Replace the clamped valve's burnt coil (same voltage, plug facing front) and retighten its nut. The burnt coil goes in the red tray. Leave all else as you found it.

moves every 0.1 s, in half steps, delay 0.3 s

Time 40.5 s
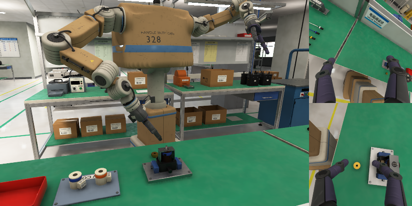C513 R501575429558580515530496405059t500461646i500538646e414491427 L627488485510577437427463443126t500575646i500426647e627435583

R509498482497564493500
R511498481495566494500e505542532
R512500483495566494500e521552532
R512500483495566494500e534564539
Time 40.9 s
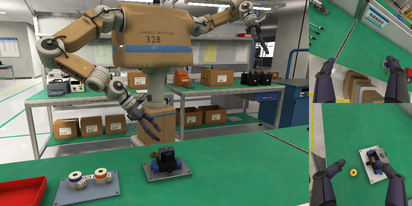C513 R503572424568572487484498401075t500454646i500546646e404495435 L627488485510577437427463443126t500575646i500426647e627435583

R513500482495566494500e550576547
R513500482495568494500e574582551
R513500482496566495500
R513502482497566497500
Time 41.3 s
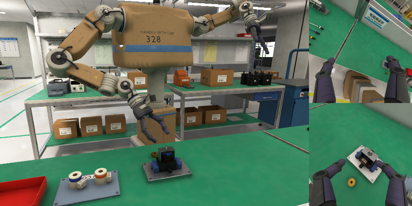C513 R505572418557568454439497420076t500454646i500546646e408506442 L627488485510577437427463443126t500575646i500426647e628435583

R513508482497562497500t500501500i500499500
R512520480496546498500t500505500i500493500
R511530478497528500500i500495500
R506534479497514500500t500512500i500488500
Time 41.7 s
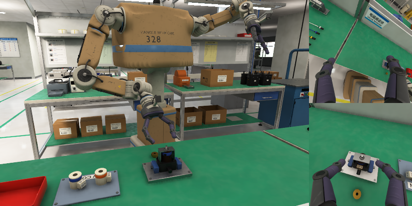C513 R508572413532566432410500457076t500454646i500546646e426521452 L627488485510577437427463443126t500575646i500426647e627435583

R503532482t500503500i500496500
R500520490500500500500t500516498i500476496
Rt500504500i500496500
Rt500500501i500500501
